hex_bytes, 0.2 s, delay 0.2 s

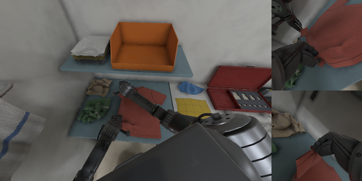R -112 599 491, -16 96 24, -20 -27 94, 0, tips 11 44 101, 19 48 106, 3 50 106, -11 42 103, -23 43 92. L -103 635 227, -7 100 0, -7 -1 -100, 1, tips 14 -37 102, 18 -51 105, 4 -50 104, -11 -45 103, -23 -47 92. Base. Head -26 52. Camera 1475, 0 78 62, 100 0 0

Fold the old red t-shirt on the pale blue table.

7057CD7E2811841906FFF80080080080080080080080080080080080080080080086B8037FB7EF7937FEFFF800800800800800800800800800800800800800800800800800800800800
